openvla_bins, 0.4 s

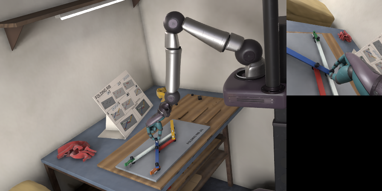R 64 213 1622, 18 91 38, -98 12 17, 4, tips 15 34 125, 15 60 126, 6 44 69, -10 41 61, -22 40 56. Base. Camera 1661, -18 -91 -38

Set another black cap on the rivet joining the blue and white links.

129 128 129 128 128 128 0 128 128 128 128 128 128 128 128 128 128 128 128 128 128 128 128 128 128
